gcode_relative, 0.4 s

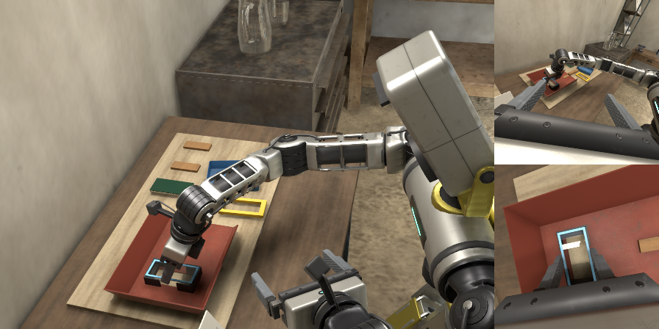R 611 -51 49, 37 -2 -93, -24 -97 -7, 50. L 349 187 316, 38 -87 -31, -92 -39 -3, 110. Base. Camera 367 736 960, 6 -78 -62, -100 -3 -6

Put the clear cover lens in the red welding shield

T1 G91 G1 X0.4 Y0.9 Z-12.7 A-3.0 B0.9 C-0.1 S40.0
